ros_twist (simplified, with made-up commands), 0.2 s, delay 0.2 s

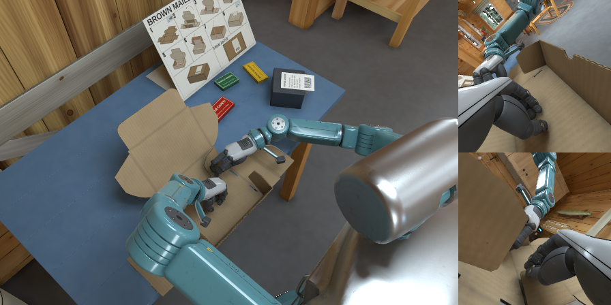R 537 -68 859, 29 62 -73, 18 72 67, 0, tips 14 43 124, 22 52 125, 4 52 124. L 480 10 837, -3 0 -100, 0 100 0, 15, tips 16 -32 124, 21 -62 125, 4 -62 125. Base. Camera 151 387 1823, 35 -45 -82, -77 -64 3

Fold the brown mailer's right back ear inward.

right_twist: {linear: {x: -0.030, y: -0.003, z: 0.020}, angular: {x: -0.29, y: 0.21, z: 0.00}}
right_gripper: {position: 0.000}
right_thumb: {thumb_x: 0.000, thumb_y: 0.000, thumb_z: 0.000}
right_index: {index_x: 0.000, index_y: 0.000, index_z: 0.000}
right_middle: {middle_x: 0.000, middle_y: 0.000, middle_z: 0.000}
left_twist: {linear: {x: 0.000, y: 0.000, z: 0.000}, angular: {x: 0.00, y: 0.00, z: 0.00}}
left_gripper: {position: 0.025}
left_thumb: {thumb_x: -0.003, thumb_y: 0.005, thumb_z: 0.000}
left_index: {index_x: 0.000, index_y: 0.000, index_z: 0.000}
left_middle: {middle_x: 0.005, middle_y: -0.001, middle_z: 0.000}
cmd_vel: {linear: {x: 0.000, y: 0.000}, angular: {z: 0.00}}
